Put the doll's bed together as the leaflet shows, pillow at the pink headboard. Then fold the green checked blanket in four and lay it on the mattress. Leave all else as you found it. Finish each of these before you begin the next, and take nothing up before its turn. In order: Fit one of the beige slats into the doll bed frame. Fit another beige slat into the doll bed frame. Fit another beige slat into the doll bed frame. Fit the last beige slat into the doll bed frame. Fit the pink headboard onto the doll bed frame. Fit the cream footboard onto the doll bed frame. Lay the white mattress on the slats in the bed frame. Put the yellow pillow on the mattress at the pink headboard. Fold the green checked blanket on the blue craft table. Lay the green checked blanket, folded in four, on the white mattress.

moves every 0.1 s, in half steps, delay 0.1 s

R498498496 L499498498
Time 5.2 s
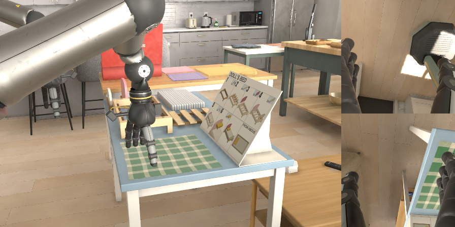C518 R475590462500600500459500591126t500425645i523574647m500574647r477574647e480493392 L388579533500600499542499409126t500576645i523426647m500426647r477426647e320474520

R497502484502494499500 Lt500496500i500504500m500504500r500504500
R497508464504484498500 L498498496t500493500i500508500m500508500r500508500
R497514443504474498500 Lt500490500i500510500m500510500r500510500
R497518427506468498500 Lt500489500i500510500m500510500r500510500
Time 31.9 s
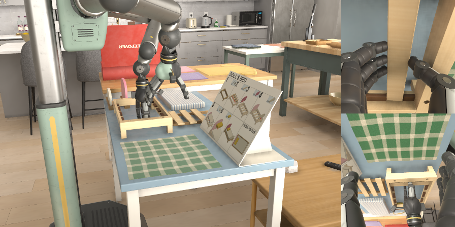C518 R491573542493597525403500475126t500425645i523574647m500574647r477574647e463484462 L463614605501600496524495403029t500524644i523477646m500477646r477477646e480502669

Lt500481494i500511497m500511497r500511497
L497498503t500493498i500504499m500504499r500504499
Lt500501500i500499500m500499500r500499500
L497498503
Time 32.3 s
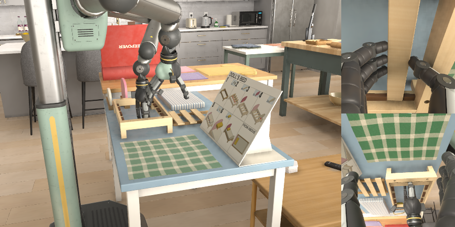C518 R491573542493597525403500475126t500425645i523574647m500574647r477574647e463484462 L463614605501600496523495403031t500526645i523477646m500477646r477477646e480502669

L497490503i500499500m500499500r500499500e503488497
L497478503t500500499i500499500m500499500r500499500
L496458502t500501499i500497500m500497500r500497500
L499444503500498500500t500502499i500497500m500497500r500497500
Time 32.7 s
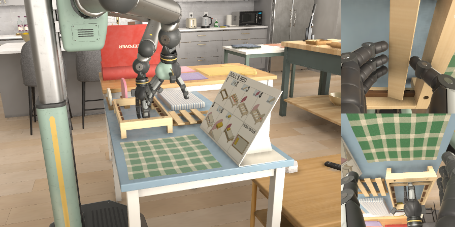C518 R491573542493597525403500475126t500425645i523574647m500574647r477574647e463484462 L462610605501600496523495403034t500527644i523476646m500476646r477476646e481500669

L515454509500490500500t500502500i500497500m500497500r500497500
L530476520500480500500t500502501
L542490527501470502500i500498500m500498500
L548498531501466502500t500501501r500499500
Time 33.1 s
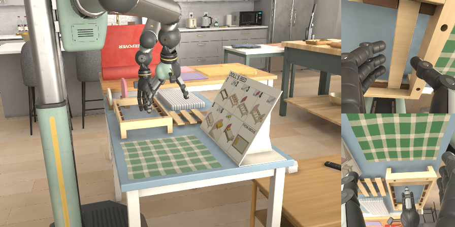C518 R491573542493597525403500475126t500425645i523574647m500574647r477574647e463484462 L467602608502600496534496406039t500529644i523472646m500472646r477472646e481494672

L554500533500464500500
L551500532500462500500
L551498532502462499500
L552498534502464499500
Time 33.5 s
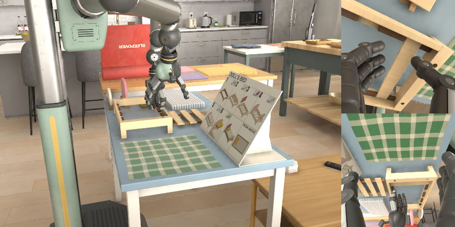C518 R491573542493597525403500475126t500425645i523574647m500574647r477574647e463484461 L479603615502600497559497419041t500530645i523471646m500471646r477472646e479493680

L554500533500464500500
L554500533500462500500
L548498531501464502500
L546498530500464500500
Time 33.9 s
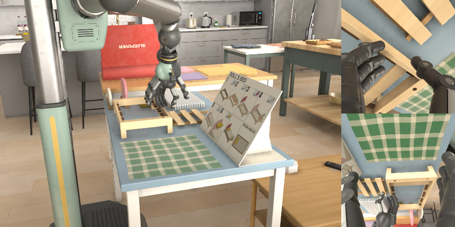C518 R491573542493597525403500475126t500425645i523574647m500574647r477574647e463484461 L491603622502600498579498438041t500530645i523471646m500471646r477472646e477493685

L555500535500462500500e497500508
L562500538500464500500e497496508
L557500536500464500500
L549502533500464500500
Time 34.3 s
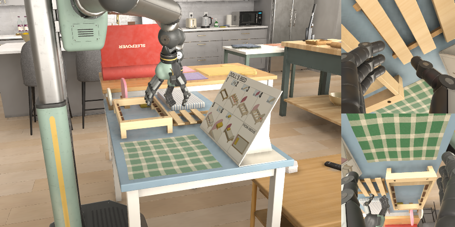C518 R491573542493597525403500475126t500425645i523574647m500574647r477574647e463484461 L505603630501600499594499466041t500530645i523471646m500471646r477472646e476493688

L548502531500464500500
L551500532500462500500
L551500532500464500500
L551502532501464502500
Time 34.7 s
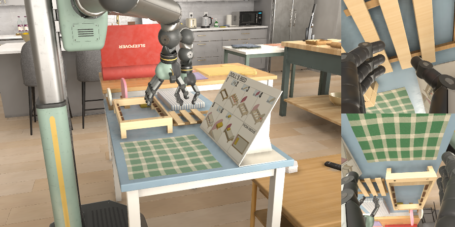C518 R491573542493597525403500475126t500425645i523574647m500574647r477574647e463484461 L517603637501600499600499493041t500530645i523471646m500471646r477472646e476495688

L552502534501464502500
L548502531500466500500
L540500526499472498500
L526500519500480500500
